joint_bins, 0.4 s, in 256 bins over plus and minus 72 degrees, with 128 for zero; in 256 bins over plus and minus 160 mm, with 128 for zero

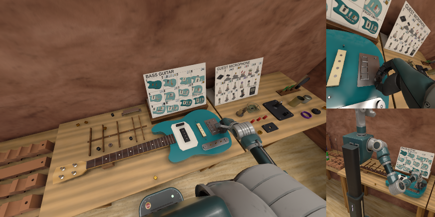R joints -30 39 22 103 27 -50 30, 353 -484 74, 0 2 -100, 86 -51 0, 17, tips 15 32 124, 24 65 125, 6 62 125, -10 41 57, -22 40 52. Torso joints 857. Base. Head -17 53. Camera 121 -28 770, 58 -18 -80, -30 -95 0

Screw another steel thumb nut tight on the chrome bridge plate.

162 97 129 125 67 73 187 4 129 132 127 128 127 127 128 127 128 128 130 127 128 129 127 128 128 128 128 128 128
